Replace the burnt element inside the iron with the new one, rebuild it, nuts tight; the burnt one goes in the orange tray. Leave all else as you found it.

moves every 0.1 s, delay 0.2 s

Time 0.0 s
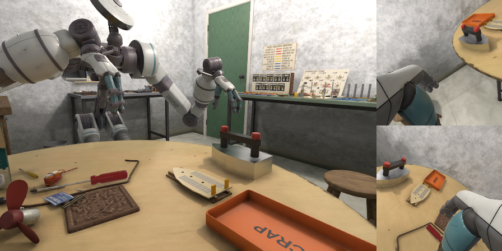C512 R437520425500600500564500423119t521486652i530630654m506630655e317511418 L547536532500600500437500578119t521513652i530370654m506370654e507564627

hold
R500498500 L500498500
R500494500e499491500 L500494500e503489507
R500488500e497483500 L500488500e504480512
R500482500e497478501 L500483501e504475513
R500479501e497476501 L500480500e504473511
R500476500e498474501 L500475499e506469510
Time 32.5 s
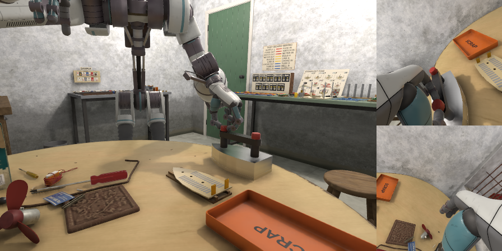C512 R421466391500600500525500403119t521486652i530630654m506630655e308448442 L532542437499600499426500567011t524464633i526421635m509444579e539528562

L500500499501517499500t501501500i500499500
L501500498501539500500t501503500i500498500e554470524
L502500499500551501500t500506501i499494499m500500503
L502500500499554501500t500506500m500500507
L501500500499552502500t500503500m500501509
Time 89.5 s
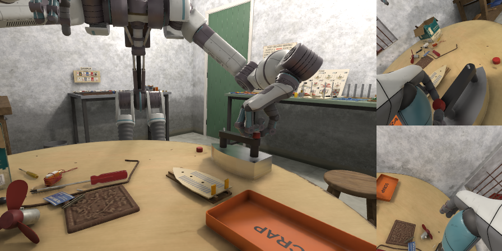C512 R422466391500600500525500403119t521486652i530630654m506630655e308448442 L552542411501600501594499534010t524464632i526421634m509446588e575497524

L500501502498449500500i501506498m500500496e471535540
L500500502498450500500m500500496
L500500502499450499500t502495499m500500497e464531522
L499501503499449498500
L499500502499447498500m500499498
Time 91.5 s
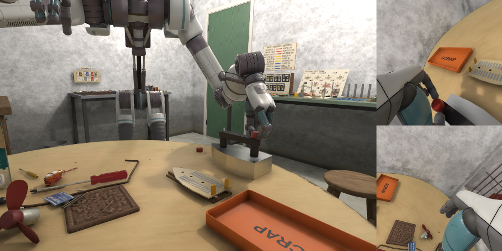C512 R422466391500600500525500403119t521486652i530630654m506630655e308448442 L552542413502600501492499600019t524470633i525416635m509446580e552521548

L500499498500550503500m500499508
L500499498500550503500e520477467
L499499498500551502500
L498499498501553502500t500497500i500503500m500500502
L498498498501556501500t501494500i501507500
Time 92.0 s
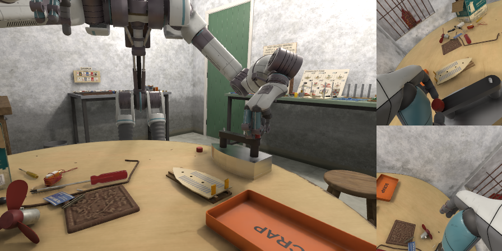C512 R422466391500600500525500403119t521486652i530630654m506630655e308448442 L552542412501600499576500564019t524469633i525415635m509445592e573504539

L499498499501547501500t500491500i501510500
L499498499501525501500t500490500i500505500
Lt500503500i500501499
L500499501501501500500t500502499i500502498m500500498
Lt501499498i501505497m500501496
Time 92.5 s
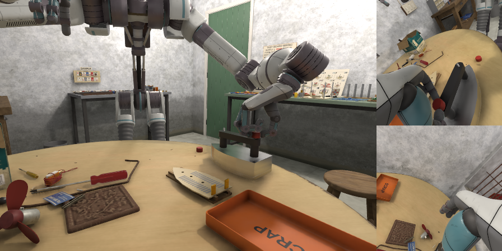C512 R422466391500600500525500403119t521486652i530630654m506630655e308448442 L551542411500600499600500497010t524463634i526421636m509446593e574495517

L501500500500489500500t501496498i501506497
L502501500501466499500t500495498i501507497m500500496
L503500501501450499500t500495499i501507498m500500496e500518549
L503499502499447500500m500500496
L503499503498448500500m500500496
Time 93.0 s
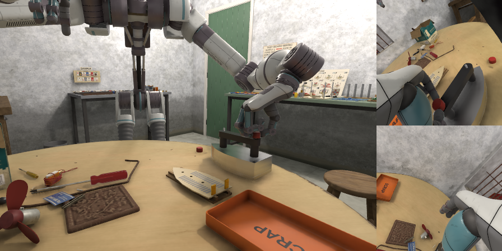C512 R421466391500600500525500403119t521486652i530630654m506630655e308448442 L551542411501600501596499529010t524464632i526422634m509446588e575497522

L502500502498450500500m500500496e489518545
L501500502498451500500m500500496
L501500503499451500500e473527527
L501500503499451499500m500499497
L500500503499450498500
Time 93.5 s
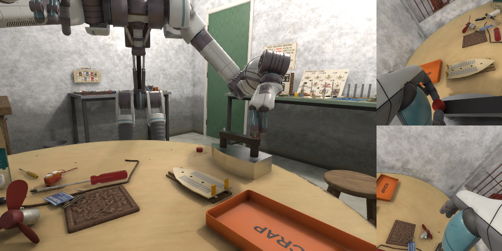C512 R422466391500600500525500403119t521486652i530630654m506630655e308448442 L552542412500600501532499595009t523464633i526422635m509446582e570507545

L499500503499447498500e443537495
L499500503499445498500
L499500503500443498500m500499499
L498499502501448498500t501497499i501504499
L498499501501469498500t500499500i500501500m500501500
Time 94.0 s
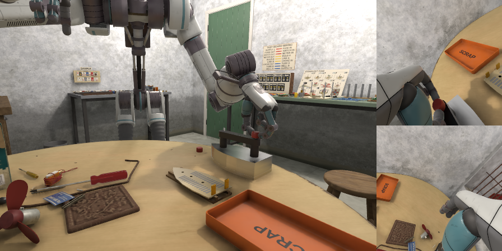C512 R422466391500600500525500403119t521486652i530630654m506630655e308448442 L553542413498600500440499580010t524464633i526423635m509445580e544525545

L499499501501488498500t500501500i500499500m500501501
L500500501500496498500
L500500501500505499500i500499499
L500501499501529500500t500501500e533491522
L501501498500549500500t500504500i500497500
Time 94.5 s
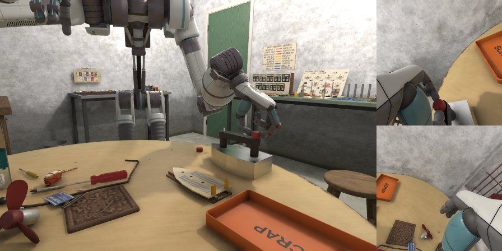C512 R422466391500600500525500403119t521486652i530630654m506630655e308448442 L552542414500600499414500550012t524465633i526421636m509445580e527531535

L502500499499555501500t500505500i499494499m500501505
L502499499499555502500t500503500i499494499m500500507
L501498498499553502500i499497500m500501509
L500498497499550502500t500499500m500500508
L500500498500549502500e542466492
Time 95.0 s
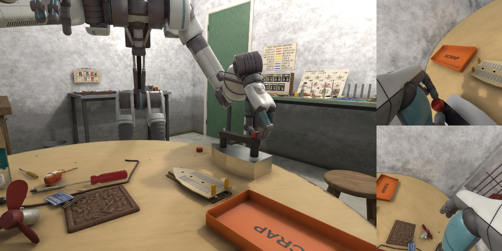C512 R422466391500600500525500403119t521486652i530630654m506630655e308448442 L552542413502600501485499599019t524470633i525414635m509446585e553520548

L501499498500549503500m500499503
L500499498500550503500e522476471
L500498497500551502500m500500501
L498499498500552502500t500499500i500502500
L498498498501554502500t501496500i501505500
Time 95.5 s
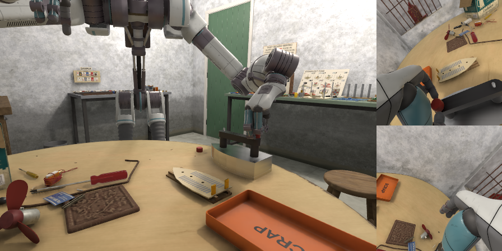C512 R422466391500600500525500403119t521486652i530630654m506630655e308448442 L552542412502600500570499571018t524469633i525414635m509446592e574503541

L498498498501555501500t500492500i501508500
L499497498501538501500t500490500i500505500
L499498499502516501500t500494500i500501500
L499499501501505500500t500503499i500502498m500500499
L499500501500500500500t501501498i501505497m500500496
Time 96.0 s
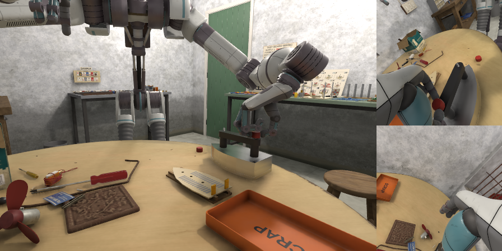C512 R422466391500600500525500403119t521486652i530630654m506630655e308448442 L551542411500600499600500496010t524463634i526420636m509446593e575494517

L500500500500479500500t501499498i501507497
L502500500501456500500t501497498i501505498m500500496
L503500502500446500500t501494498i501505499m500500496e501518554
L503499503499446500500i501505499m500500496
L501499502498448500500m500500496e487524548
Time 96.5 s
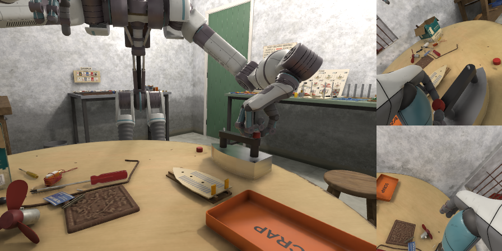C512 R421466391500600500525500403119t521486652i530630654m506630655e308448442 L552542411500600502594499535010t524464633i526422634m509446588e576496524

L501500502498450499500m500500496e472533539
L501500502499450499500i501506498m500500496
L501500502499450499500m500500496e464532522
L500500502499450499500
L500500503499449498500m500499498
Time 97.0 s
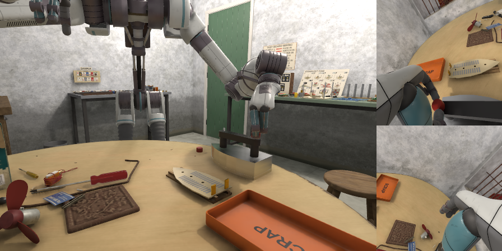C512 R422466391500600500525500403119t521486652i530630654m506630655e308448442 L552542412499600502525499597010t524464633i527422635m509446582e567510546

L500500502499447498500
L499500502500445498500
L498499502501442498500
L498499501501448497500
L498498501501461497500e463507467
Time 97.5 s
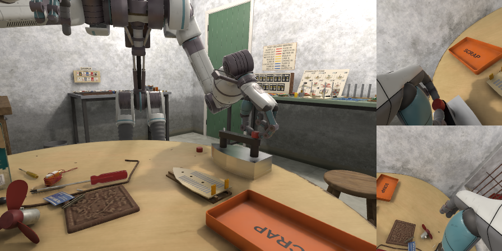C512 R422466391500600500525500403119t521486652i530630654m506630655e308448442 L552542413498600500433499574010t525464632i527422635m509445579e540528544

L499496500501477498500e487500479
L500496500501490498500e499498489
L501496500
hold
L500499500
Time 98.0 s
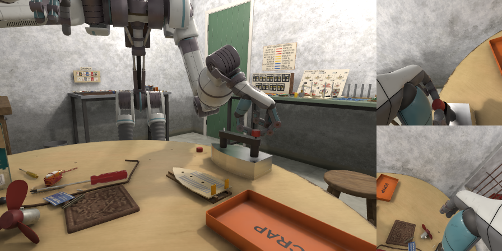C512 R422466391500600500525500403119t521486652i530630654m506630655e308448442 L552540414500600499406500533010t525464632i527422635m509445579e523532530

hold
hold
L501495500500501500500
L501486499500503500500
L505485494500512500500
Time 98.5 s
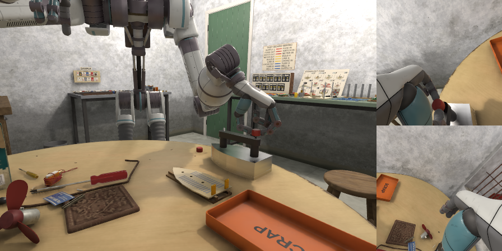C512 R422466391500600500525500403119t521486652i530630654m506630655e308448442 L552540414500600500406500533010t525464632i527422635m509445579e523532529

L510492489500523500500
L514499486500530501500
L515500485500534501500e540486515
L515500484499535501500e543483514
L514500484499535501500
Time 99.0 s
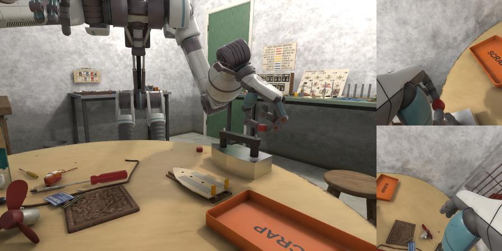C512 R422466391500600500525500403119t521486652i530630654m506630655e308448442 L556535409501600501424500564010t525464632i527422635m509445579e533528531

L514501485499534502500
L515500484499534502500
L515501484499535502500
L515502484499535501500
L514513485499533501500
